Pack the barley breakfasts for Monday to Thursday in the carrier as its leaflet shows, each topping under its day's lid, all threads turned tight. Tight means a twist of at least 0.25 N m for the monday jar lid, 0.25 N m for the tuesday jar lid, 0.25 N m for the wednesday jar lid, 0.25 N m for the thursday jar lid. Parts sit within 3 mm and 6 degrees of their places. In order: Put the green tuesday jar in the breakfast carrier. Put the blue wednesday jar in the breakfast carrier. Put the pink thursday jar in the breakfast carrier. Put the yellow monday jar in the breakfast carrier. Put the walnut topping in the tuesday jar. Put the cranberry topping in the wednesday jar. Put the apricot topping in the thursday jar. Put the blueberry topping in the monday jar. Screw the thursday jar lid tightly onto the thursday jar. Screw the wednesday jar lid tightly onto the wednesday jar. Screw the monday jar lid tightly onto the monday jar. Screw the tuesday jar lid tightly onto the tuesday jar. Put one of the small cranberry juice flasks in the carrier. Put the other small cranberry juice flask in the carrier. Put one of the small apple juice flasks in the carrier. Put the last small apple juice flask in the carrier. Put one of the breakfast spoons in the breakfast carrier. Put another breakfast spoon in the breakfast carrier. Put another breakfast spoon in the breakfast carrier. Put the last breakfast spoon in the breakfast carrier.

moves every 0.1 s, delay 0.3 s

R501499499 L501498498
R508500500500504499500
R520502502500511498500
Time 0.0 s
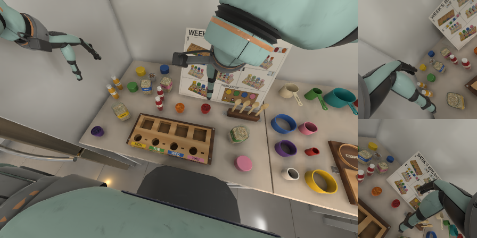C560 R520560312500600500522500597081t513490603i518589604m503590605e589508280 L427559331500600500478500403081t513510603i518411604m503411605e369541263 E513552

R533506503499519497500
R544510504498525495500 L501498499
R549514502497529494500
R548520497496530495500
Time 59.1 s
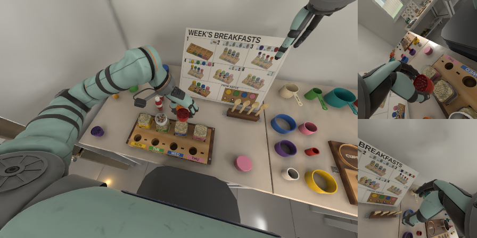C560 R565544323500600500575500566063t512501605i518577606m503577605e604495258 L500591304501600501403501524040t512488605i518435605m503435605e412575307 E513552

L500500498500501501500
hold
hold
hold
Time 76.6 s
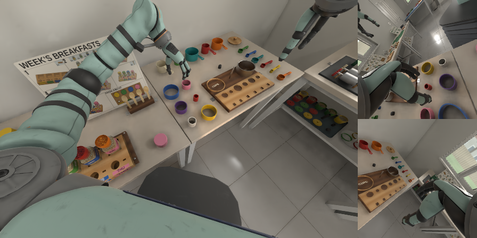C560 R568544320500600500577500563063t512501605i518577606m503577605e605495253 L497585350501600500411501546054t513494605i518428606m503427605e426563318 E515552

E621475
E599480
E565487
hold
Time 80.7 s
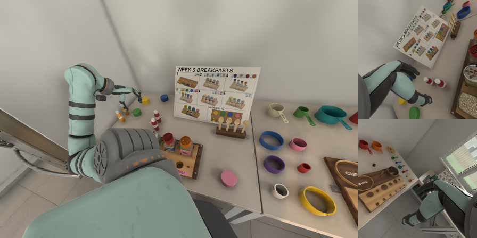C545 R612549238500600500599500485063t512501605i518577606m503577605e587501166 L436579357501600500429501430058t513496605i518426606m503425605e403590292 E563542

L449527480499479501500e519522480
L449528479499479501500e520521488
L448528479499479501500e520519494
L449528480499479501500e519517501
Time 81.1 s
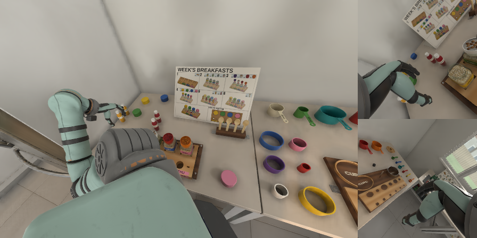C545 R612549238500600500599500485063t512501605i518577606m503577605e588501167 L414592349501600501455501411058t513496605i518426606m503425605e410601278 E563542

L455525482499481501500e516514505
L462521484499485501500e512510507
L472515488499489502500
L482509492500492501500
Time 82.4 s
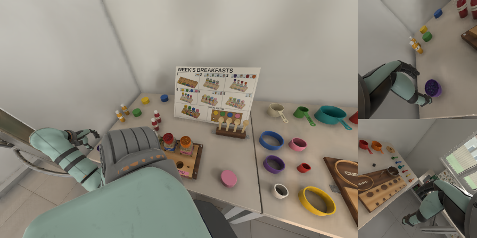C545 R612549238500600500599500485063t512501605i518577606m503577605e588501167 L375614334500600500509500400058t513496605i518426606m503425605e423613278 E563542

L500519500e514509509
L500519500e512508506
L500516500e510506504
L500511499e507504503
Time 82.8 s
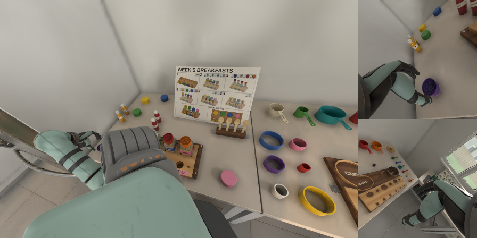C545 R612549238500600500599500485063t512501605i518577606m503577605e588501167 L375619334500600500509500400058t513496605i518426606m503425605e426615279 E563542

L500507499
L499503499
hold
hold
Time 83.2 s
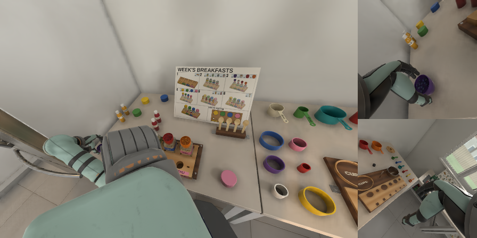C545 R612549238500600500599500485063t512501605i518577606m503577605e588501167 L375626334500600500509500400058t513496605i518426606m503425605e430618281 E563542

hold
Lt500495500i499505500m500506500
Lt500489500i499510500m500511500
Lt500488500i500511500m500512500
Lt500489500i500511500m500512500
Lt500499500i500502500m500499500
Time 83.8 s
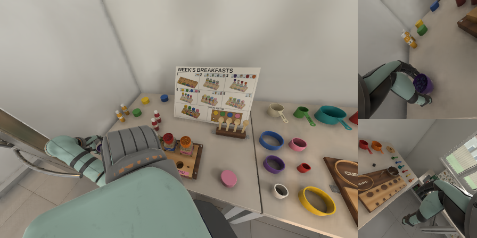C545 R612549238500600500599500485063t512501605i518577606m503577605e588501167 L375628334500600500509500400056t513495605i518427606m503426605e431618282 E563542

Lt500493499i500504499m500499499
Lt501488498i500506498m500500498
Lt501487498i500508498m500503499
L502492500500501500500
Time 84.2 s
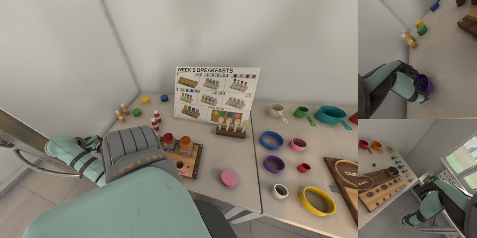C545 R612549238500600500599500485063t512501605i518577606m503577605e588501167 L375628334500600500509500400041t513490605i518435606m503436606e431618282 E563542

L506480501500505500500t501487498i499511499m500506500
L516470503500512500500
L531465506500520500500
L542464509500525499500e479485484
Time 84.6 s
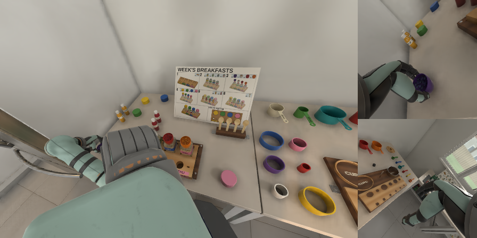C545 R612549238500600500599500485063t512501605i518577606m503577605e588501167 L376626335500600500508500400040t513487604i518434605m503435605e430618281 E563542

L546465510500526498500e478482488
L548467510500527498500e477480491
L549469509501527498500e477478496
L550472507501527498500e479480501
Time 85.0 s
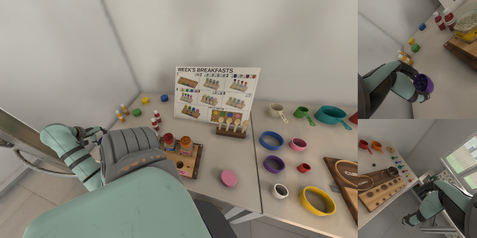C545 R612549238500600500599500485063t512501605i518577606m503577605e588501167 L386614337499600500486499401040t513488604i518435606m503436606e422612275 E563542

L553477504500527498500e483483506
L551486500500525499500e488487504
L543497496500521499500e494493499
L533503494500516498500
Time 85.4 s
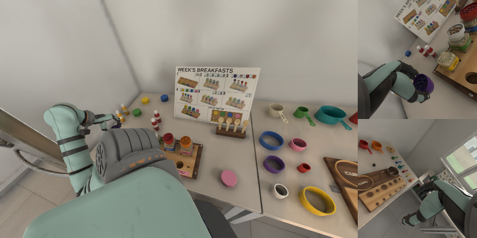C545 R612549238500600500599500485063t512501605i518577606m503577605e588501167 L410599342499600500444499417040t513488604i518435606m503436606e412603273 E563542

L523504494500511498500
L514503496500507498500
L507501497500504499500
L503500498500502500500
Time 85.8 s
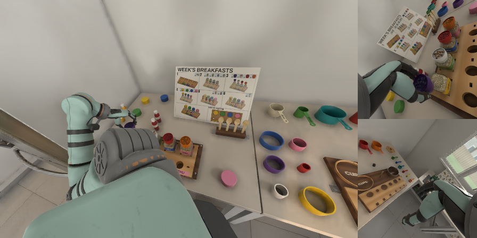C545 R612549238500600500599500485063t512501605i518577606m503577605e588501167 L429598341499600500421499439040t513488604i518435606m503436606e409600274 E563542

hold
hold
hold
L500502498501500499500
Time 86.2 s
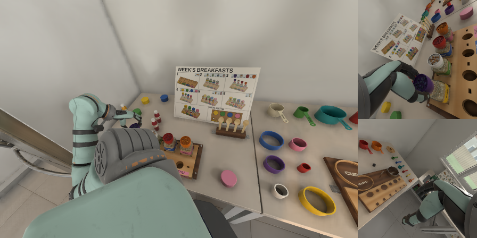C545 R612549238500600500599500485063t512501605i518577606m503577605e588501167 L434599340500600499416499445040t513488604i518435606m503436606e410601274 E563542

L501505497
L501505498
L500505499500501499500
L500507499
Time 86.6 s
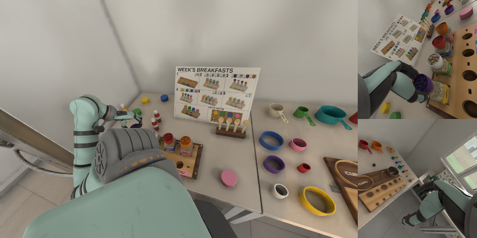C545 R612549238500600500599500485063t512501605i518577606m503577605e588501167 L434600340501600500416501445040t513488604i518435606m503436606e411602274 E563542

L500508499500500500500
L499508499
L500506499e508508500
L500504499
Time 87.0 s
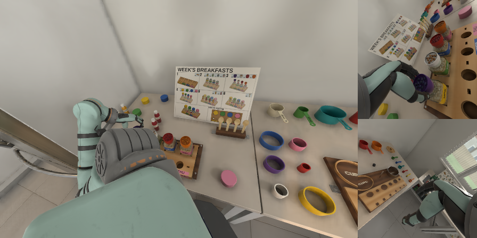C545 R612549238500600500599500485063t512501605i518577606m503577605e588501167 L434604339501600500416501446040t513488604i518435606m503437606e413604273 E563542

L499503499
hold
L500499499
hold
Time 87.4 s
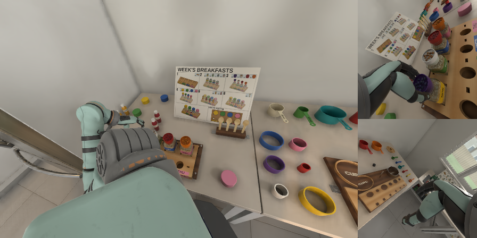C545 R612549238500600500599500485063t512501605i518577606m503577605e588501167 L434607339501600500416501446040t513488604i518435606m503437606e416607272 E563542

hold
Lt501489499i500507499m501503499
Lt500496500i500502500m500501500
Lt500501500i500499500m500499500
Lt500501500i500499500m500499500
Lt500502500i500498500m500498500
Lt500502500i500497500m500497500
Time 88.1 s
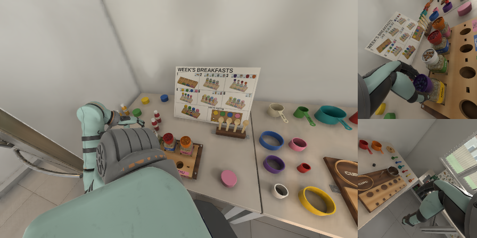C545 R612549238500600500599500485063t512501605i518577606m503577605e588501167 L434607339501600500416501446040t512489604i518435606m503437605e417607272 E563542

Lt501505500i500494500m500493500
Lm500493500
Lt501502500
hold
L499496499t500499500m501499500
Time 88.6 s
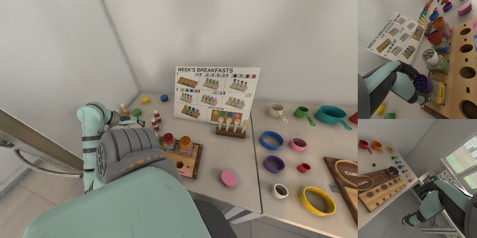C545 R612549238500600500599500485063t512501605i518577606m503577605e588501167 L434607339501600500416501446051t512493605i518429606m503431606e417608272 E563542

L502485500
L507475503500502500500
L523475513500506500500e486487528
L541479522501509500500e494492545
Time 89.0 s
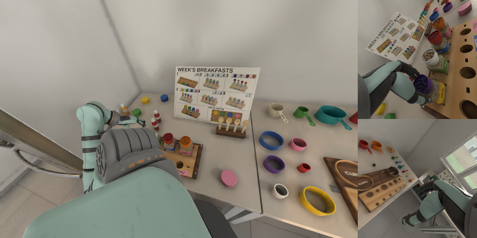C545 R612549238500600500599500485063t512501605i518577606m503577605e588501167 L435606339501600500416501446054t513494605i518428606m503427606e416607272 E563542

L549483527501510500500e500493552
L551486528500510499500e506493555
L551486527500510499500e512492556
L550485527501510499500e518491555
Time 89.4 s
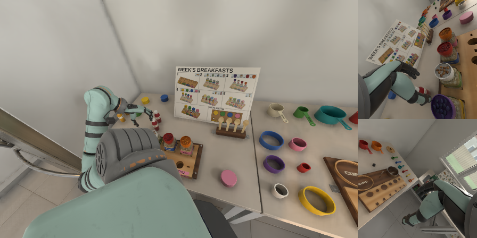C545 R612549238500600500599500485063t512501605i518577606m503577605e588501167 L448596347500600500411500455054t513494605i518428606m504427606e411601284 E563542

L550485527502510499500e524491553
L551486527501510499500e529490552
L551486526501510499500e533488549
L552486525501510499500e536487544
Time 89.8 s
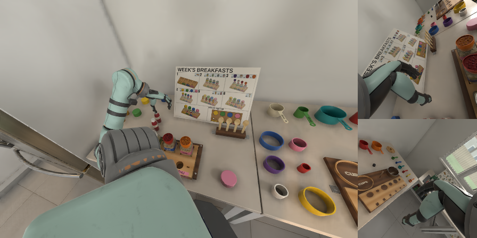C545 R612549238500600500599500485063t512501605i518577606m503577605e588501166 L470591359500600499405500469054t513494605i518428606m504427606e415597309 E563542

L553486521501510499500e539487540
L555487517502510499500e543487536
L557488511502510499500e543488530
L558489504501510499500e544489525
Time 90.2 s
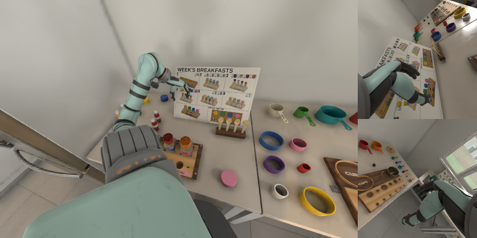C545 R612549238500600500599500485063t512501605i518577606m503577605e587501166 L493586371500600499401500484054t513494605i518428606m504427606e428590331 E563542

L558491497501510498500e545491520
L558492491501510498500e545494516
L557493483501510499500e546496512
L555495477501510499500e546499507
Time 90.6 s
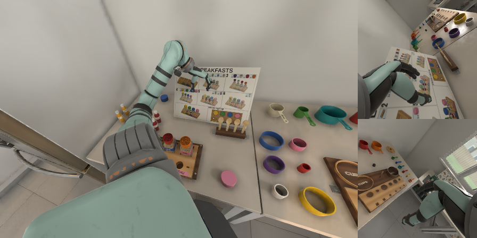C545 R612549238500600500599500485063t512501605i518577606m503577605e587500166 L515582375499600499400499498054t513494605i518428606m504427606e447583345 E563542

L554496473501510498500e546500503
L553497470501510498500e547502500
L552498468500510498500e549502496
L551500468500510499500e549502492
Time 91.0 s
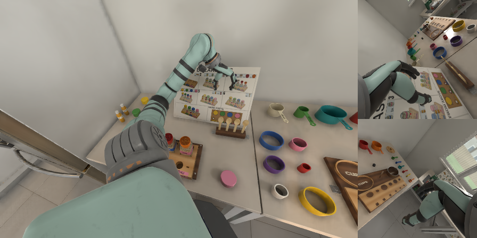C545 R612549238500600500599500485063t512501605i518577606m503577605e587500166 L543580368499600500401499515054t513494605i518428606m504427606e466580351 E563542

L545505472500510499500e544505489
L537511477500509498500e536509487
L523513485501506498500e523511489
L510513492501503499500e511511491
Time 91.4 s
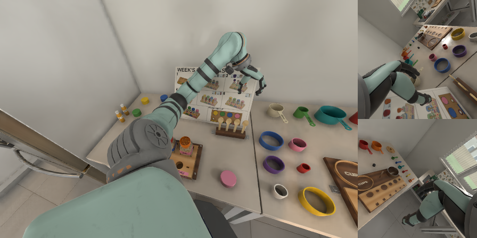C545 R612549238500600500599500485063t512501605i518577606m503577605e587500166 L566581355499600500404499530054t513494605i518428606m504427606e486579350 E563542

L502508496500502499500
hold
hold
hold
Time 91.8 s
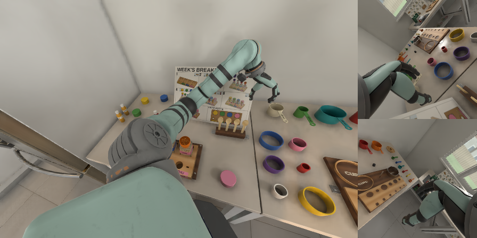C545 R611549238500600500599500485063t512501605i518577606m503577605e586500166 L574587350500600500407500537054t513494605i518428606m504427606e496583346 E563542

hold
hold
L500498498
hold
hold
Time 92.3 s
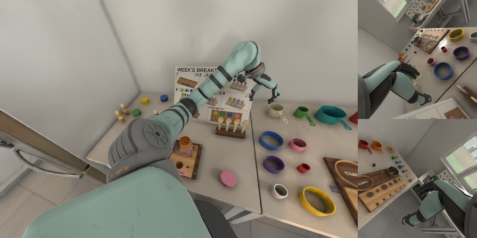C545 R612549238499600500599500485063t512501605i518577606m503577605e587500166 L574587350501600500407501538054t513494605i518428606m504427606e496584345 E563542

B499501501
B494505510
B486512527
B477520543
B469525554
B467527558
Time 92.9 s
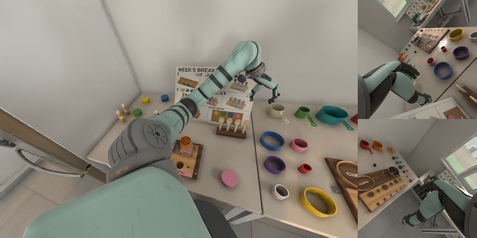C545 R611550238499600500599501485063t512501605i518577606m503577605e585500166 L574587350500600501407500538054t513494605i518428606m504427606e494584346 E563542

B469526555
B475521545
B483514530
B492507514
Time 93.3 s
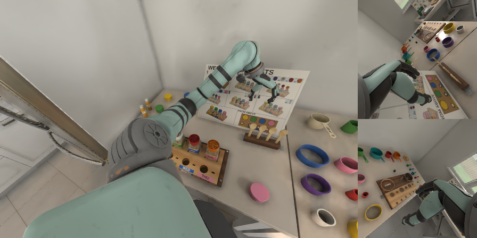C545 R611549238499600500599500485063t512501605i518577606m503577605e584500169 L574587350501600500407501538054t513494605i518428606m504427606e489584346 E563542

B494508514
B489517528
B482527544
B477534555
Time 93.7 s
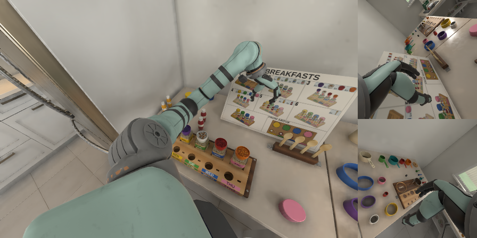C545 R613549237500600500599500485063t512501605i518577606m503577605e589501165 L576587349501600500407501538054t513494605i518428606m504427606e499584344 E563542

B475536558
B477533554
B482526543
B489515526
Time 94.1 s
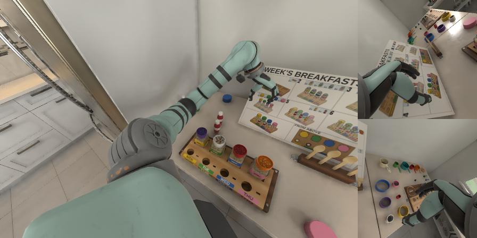C545 R610549238499600500599501485063t512501605i518577606m503577605e585500167 L573587350501600501407500538054t513494605i518428606m504427606e493584346 E563542

hold
hold
hold
hold
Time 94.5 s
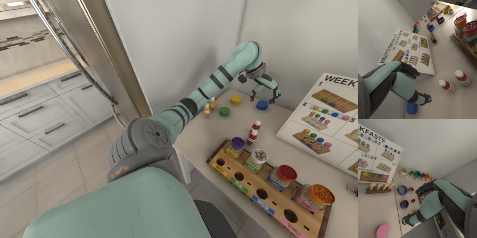C545 R612549237500600499599500485063t512501605i518577606m503577605e589501164 L576587349501600500407501537054t513494605i518428606m504427606e498584343 E563542

hold
hold
hold
hold
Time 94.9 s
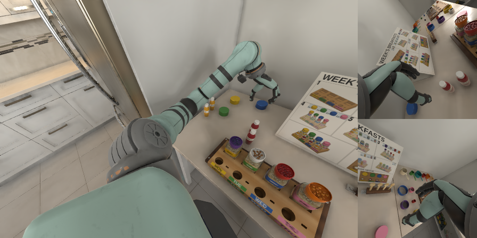C545 R612550238499600500599501485063t512501605i518577606m503577605e586500166 L574587350501600500407500538054t513494605i518428606m504427606e495584346 E563542

L501498498
hold
E496500
E480500
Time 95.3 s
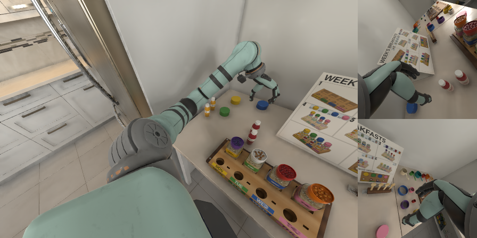C545 R612549238500600500599500485063t512501605i518577606m503577605e587500166 L575587350501600500407501538054t513494605i518428606m504427606e496584345 E563542

E454501
E424501
E395502
E371503
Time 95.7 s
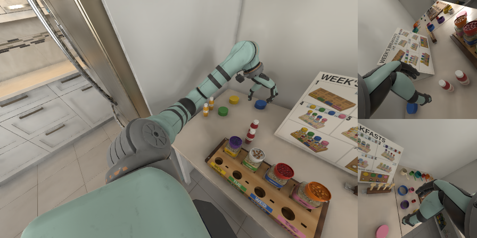C545 R611549241500600500599500488063t512501605i518577606m503577605e588500168 L572587352501600500406501535054t513494605i518428606m504427606e493584345 E562542

E353503
E344503
E344503
E353503
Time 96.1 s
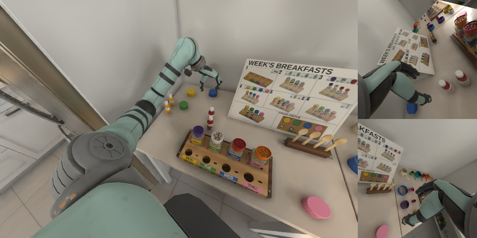C548 R597548284500600500596500528063t512501605i518577606m503577605e605499208 L517586370501600501400501495054t513494605i518428606m504427606e447583333 E538542

E369503
E392503
E422502
E455501
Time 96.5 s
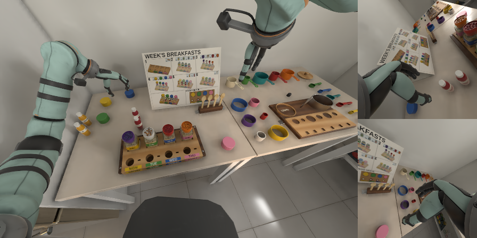C551 R541547333500600500557500582063t512501605i518577606m503577605e594498279 L424585349500600501425501433054t513494605i518428606m504427606e393582277 E499543

hold
hold
hold
hold
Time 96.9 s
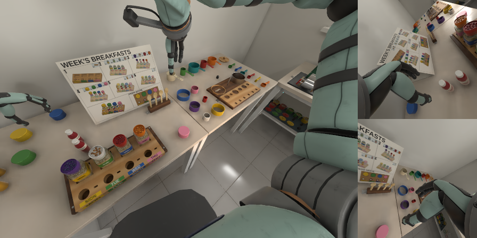C551 R500547341500600500523500597063t512501605i518577606m503577605e569498310 L385585313500600501455501411054t513494605i518428606m504427606e383582234 E477544

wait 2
R501498499
R501497499 L501497499
Re499505500 Le496503503
Re499510500 Le493506504
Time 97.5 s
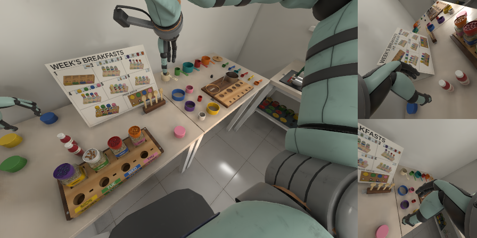C551 R495547341500600500519500598063t512501605i518577606m503577605e566498313 L381585308500600501459501409054t513494605i518428606m504427606e383582229 E475544

Re500513501 Le491507505
Re500512500 Le491506505
Re499512500 Le492507505
R502498498e499511501 Le493506505
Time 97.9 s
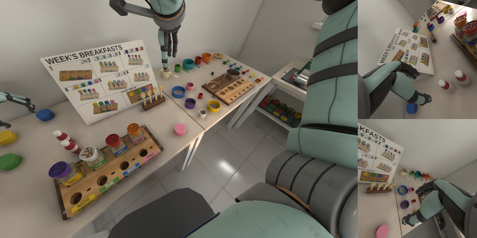C552 R496542338500600500519500598063t512501605i518577606m503577605e567496311 L382580306500600501459501409054t513494605i518428606m504427606e382578228 E475544

Re498510501 L501498498e494505504
R501499499 L501499499e496504504
hold
hold
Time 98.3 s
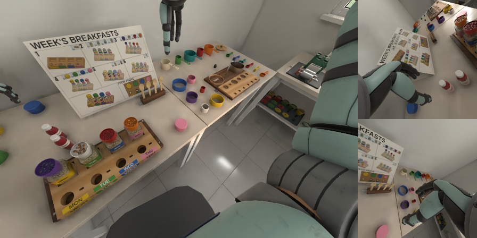C554 R498534334500600499519501598063t512501605i518577606m503577605e569492306 L384571302500600501458501409054t513494605i518428606m504427606e380572225 E475544

hold
hold
hold
R504512498500504500500t500498500i500503500m501503500
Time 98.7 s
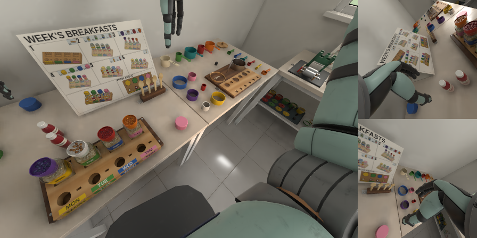C554 R499531333500600500519500598063t512501605i518577606m503577605e570491304 L385569301500600501458501409054t513494605i518428606m504427606e379571225 E475544

R507526495500508500500
R510539493500511500500
R512549492500514500500
R513552491500516500500
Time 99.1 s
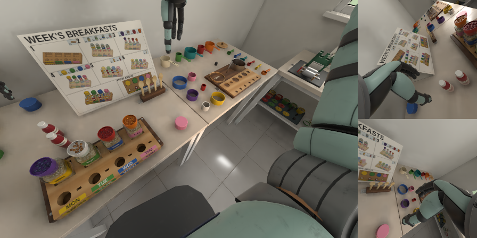C554 R499534333500600500522500598064t512501605i518577606m503577605e569492305 L385569301500600501458501409054t513494605i518428606m504427606e379571225 E475544

R513552490500516500500
R513552490500516500500
R513552491499516500500
R513552491499515500500
